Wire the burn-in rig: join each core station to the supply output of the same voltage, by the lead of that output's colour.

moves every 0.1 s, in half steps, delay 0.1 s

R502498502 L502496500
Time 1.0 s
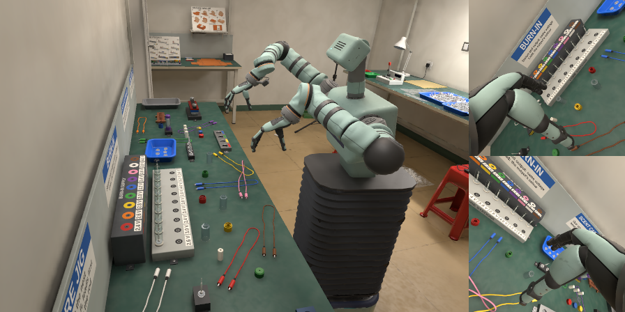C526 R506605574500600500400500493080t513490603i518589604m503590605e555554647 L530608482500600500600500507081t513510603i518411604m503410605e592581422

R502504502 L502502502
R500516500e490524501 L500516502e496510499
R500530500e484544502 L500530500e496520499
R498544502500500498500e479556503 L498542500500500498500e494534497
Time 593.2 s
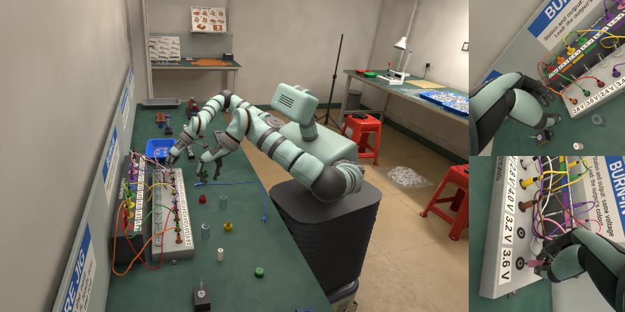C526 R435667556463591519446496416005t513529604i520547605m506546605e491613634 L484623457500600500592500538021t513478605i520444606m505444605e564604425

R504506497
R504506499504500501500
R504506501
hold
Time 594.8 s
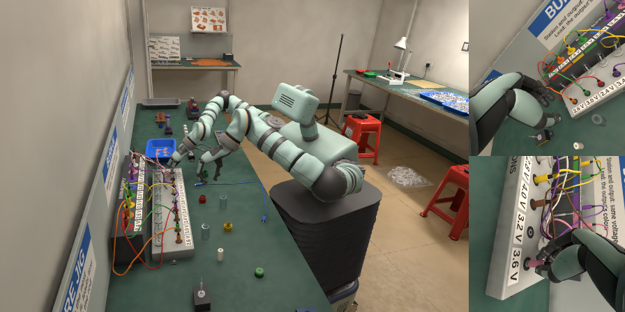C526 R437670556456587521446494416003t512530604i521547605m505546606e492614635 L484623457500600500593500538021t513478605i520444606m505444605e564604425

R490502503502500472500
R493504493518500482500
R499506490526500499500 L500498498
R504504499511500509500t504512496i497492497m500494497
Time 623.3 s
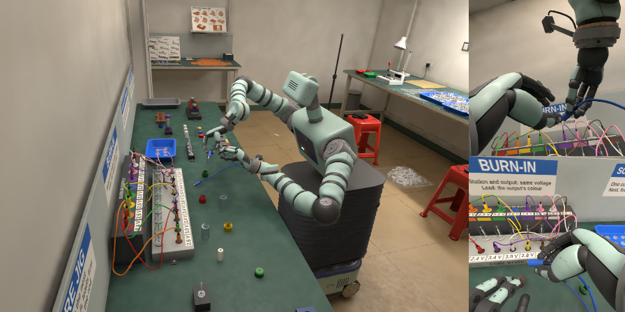C526 R479639534495578437404513524005t513530604i520549605m505546605e512594629 L491638527405517526526588539021t513478605i520444606m505444605e581654464

R506498501 B501504496
R506496503500498500500 B501505495
R508496503 B502507493
R508496503498496500500 B502508493
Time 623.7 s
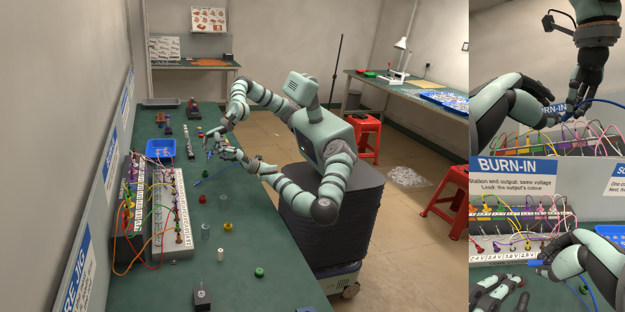C526 R479639534495578437404513524005t512530604i520549605m505546605e513593629 L490638527405517527527588539021t513478605i520444606m505444605e578654462

R506498501 B502508492
R508496501500496500500 B502508492
R510496503500496500500 B502509491
R510496503500496500500 B502510490
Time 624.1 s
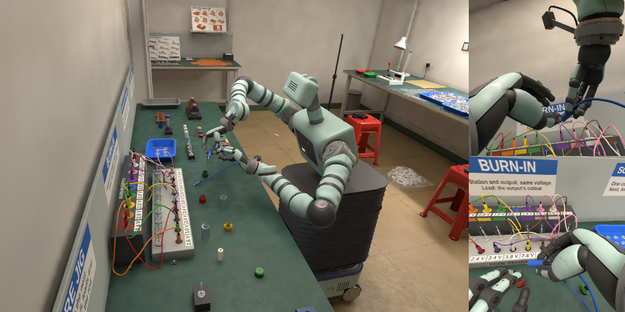C526 R479639534495577437404513524005t512530604i520549605m505546605e513594630 L488638527406517530528588538021t513478605i520444606m505444605e575654460

R510496503500496500500 B503510490
R510496501500496500500 B503510491
R508498503500496500500 B502510491
R510498503500496500500 B502510490
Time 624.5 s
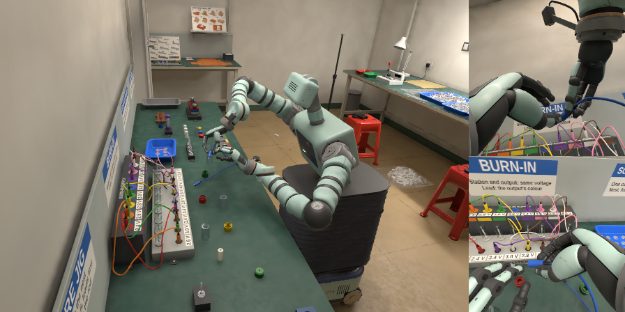C526 R479639533495577437404513524005t512530604i520549605m505546605e514594629 L486638526407517532529588537021t513478605i520444606m505444605e571654457

R512496504500496500500 B502509490
R510496503 B502509491
R508498503500498500500 B502508492
R506496503500496500500 B502507493
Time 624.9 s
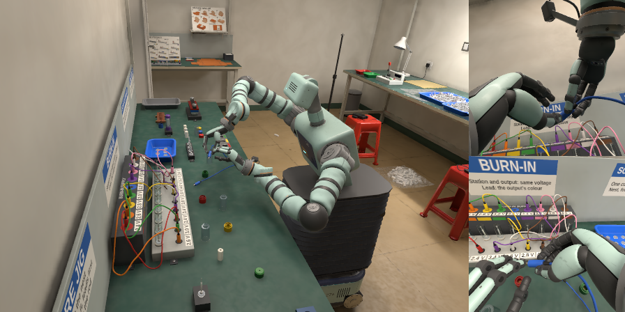C526 R479639534495577437404513525005t512530604i520549605m505546605e516594629 L485638526408517535530588536021t513478605i520444606m505444605e567654455

R506496503 B502507494
R508496503500498500500 B502506495
B501504496
B501503497
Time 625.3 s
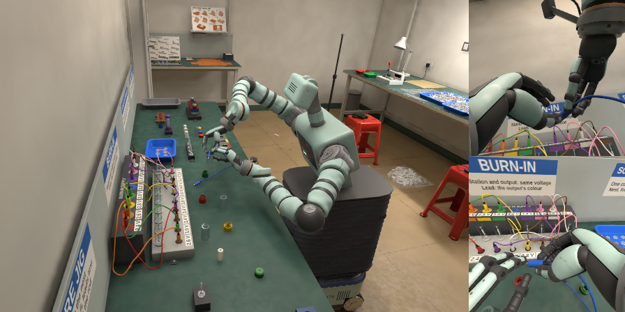C526 R479639533495578437404513524005t512530604i520549605m505546605e516594629 L483638526409517537531588536021t513478605i520444606m505444605e565654453

R503496504 B500502498
hold
R504498502500498500500
B500501499
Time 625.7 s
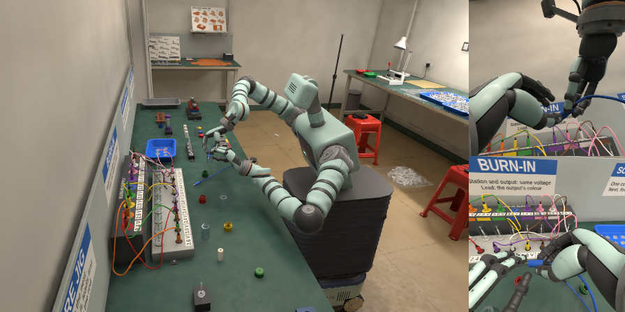C526 R479639534495578437404513525005t512530604i520549605m505546605e516594629 L483638526409517537531588536021t513478605i520444606m505444605e565654453

hold
B501501499
R504496502 B501502498
R504496502
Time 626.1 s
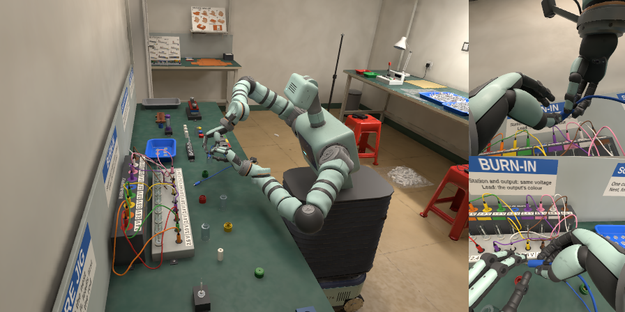C526 R479639534495578437404513524005t512530604i520549605m505546605e516594629 L483638526409517537531588536021t513478605i520444606m505444605e564654452

B500502498
R506496503498498500500 B501503498
B501503497
R502498500500498500500 B501503497
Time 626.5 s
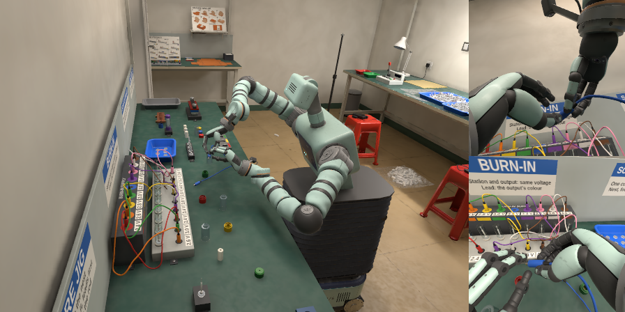C526 R479639534495577437404514524005t512530604i520549605m505546605e516594629 L483638526409517538531588535021t513478605i520444606m505444605e563654452

R504496502 B501503497
R506494503 B501504496
R506496503 B501504496
R506496503500498500500 B501504496
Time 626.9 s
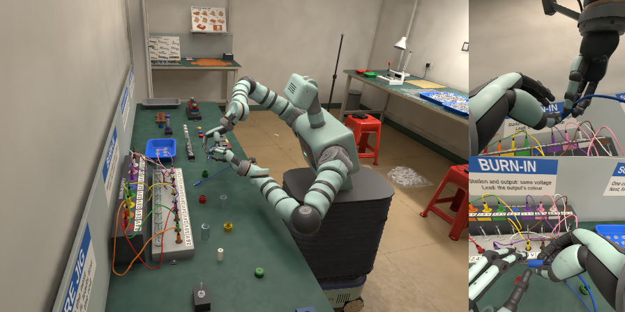C526 R479639534495577437404514524005t512530604i520549605m505546605e517594629 L482638526410517539532588535021t513478605i520444606m505444605e561654451

R506498503 B501504496
R506498503500498500500 B501505495
R506496501t501508498i499495498m501497499 B501505495
R506496501500498502500 B501505496
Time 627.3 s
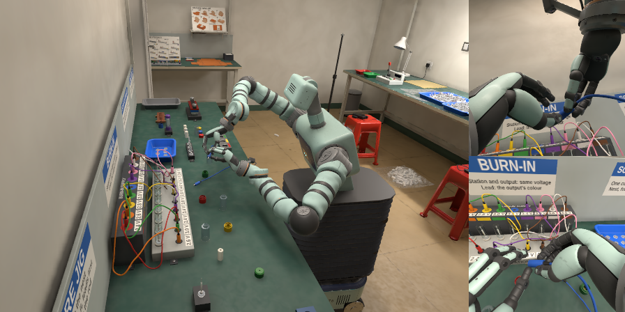C526 R479639534495577437404514525005t512530604i520549605m505546605e517594629 L481638526410517540532588535021t513478605i520444606m505444605e559654449

R508496503 B501505496
R506496503500498500500 B501505495
R506496501500496500500 B501505495
R506498503 B501505495
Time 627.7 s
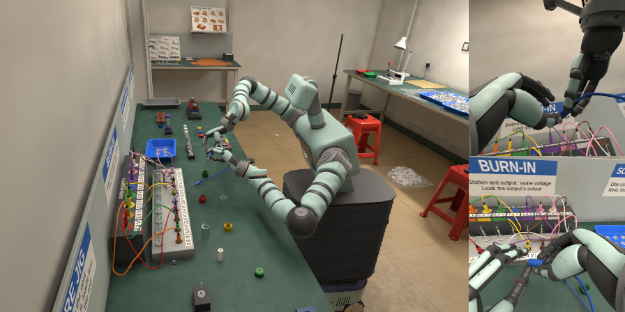C526 R479638533495577437404513524005t512530605i520549605m506546606e518594628 L480638526411517542533588534021t513478605i520444606m505444605e558653448

R508498503500498500500 B501505495
Rt501509497i499494498 B501505495
R508496501500498500500t500510496i499493498m499496498 Lt499499500 B502505495
R508496501500496500500t500512496m499495498 Lt499499499 B502505495
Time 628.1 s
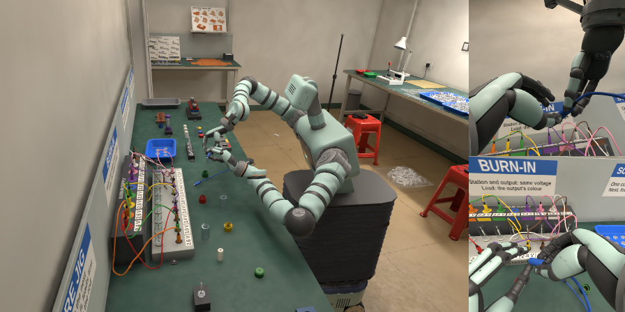C526 R479639534494577437404513525005t513530605i520549605m506546606e518594628 L479638526411517543533588534022t513478605i520444606m505444605e555653447

R506498501t500511496i498492497 B501505495
R508498503 Lt500498499 B501505495
R510496503500498500500m500495497 B501505495
R508496501 B501505495
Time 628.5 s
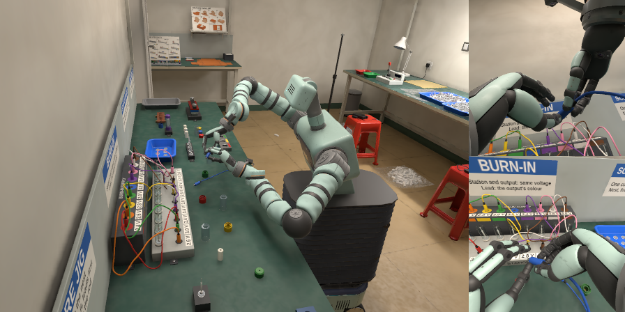C526 R479639534494577437404513525005t513530604i520550605m505546606e519594628 L478638526412517545534588533022t513478604i520444606m505444605e553653446

R508498501500496498500 B501505495
Lt499498500 B501504496
R508498501 B501504496
R508496501498498500500 B501504496
